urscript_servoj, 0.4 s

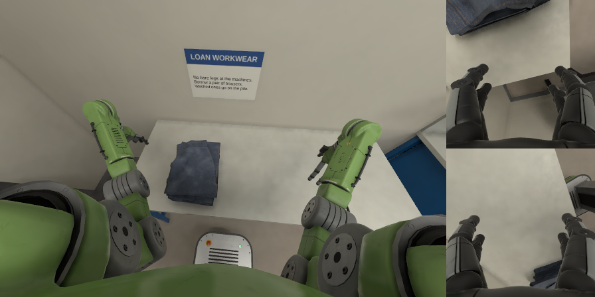R joints 30 -14 85 38 126 140 -53, 456 -409 265, 0 0 -100, -86 51 0, 126, tips 19 -74 146, 18 74 146, -18 75 146, -18 -74 146. L joints 36 5 64 42 123 144 69, 477 479 267, 1 0 -100, -95 31 -1, 109, tips 19 64 149, 18 -61 150, -18 -61 150, -18 60 150. Torso joints 847. Base. Camera 105 7 883, 56 5 -82, 9 -100 0
servoj([0.5151, -0.2458, 1.4849, 0.6684, 2.1934, 2.4503, -0.9324]) # right
rq_move(0) # right
set_thumb([0.019, -0.074, 0.146]) # right
set_index([0.018, 0.074, 0.146]) # right
set_middle([-0.018, 0.075, 0.146]) # right
set_ring([-0.018, -0.074, 0.146]) # right
servoj([0.6217, 0.0913, 1.1250, 0.7283, 2.1507, 2.5188, 1.2092]) # left
rq_move(34) # left
set_thumb([0.019, 0.064, 0.149]) # left
set_index([0.018, -0.061, 0.150]) # left
set_middle([-0.018, -0.061, 0.150]) # left
set_ring([-0.018, 0.060, 0.150]) # left
set_torso([0.847])
set_base([0.000, 0.000, 0.0000])

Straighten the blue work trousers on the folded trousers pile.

servoj([0.5156, -0.2476, 1.4864, 0.6692, 2.1933, 2.4509, -0.9333]) # right
set_thumb([0.019, -0.073, 0.146]) # right
set_middle([-0.018, 0.074, 0.146]) # right
servoj([0.5058, 0.1368, 0.9989, 0.8085, 2.1880, 2.4769, 1.4402]) # left
rq_move(66) # left
set_thumb([0.019, 0.055, 0.146]) # left
set_index([0.018, -0.052, 0.146]) # left
set_middle([-0.018, -0.053, 0.147]) # left
set_ring([-0.018, 0.050, 0.146]) # left
